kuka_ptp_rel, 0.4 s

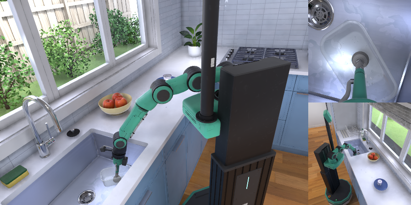R joints -81 88 3 52 -1 24 -159, 152 590 718, 4 23 -97, 87 -48 -7, 0. Torso joints 798. Camera -718 571 1632, 85 -23 -48, -31 -95 -9

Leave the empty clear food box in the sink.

PTP_REL {A1 -0.02, A2 2.04, A3 -0.46, A4 -1.93, A5 0.00, A6 0.34, A7 0.02}
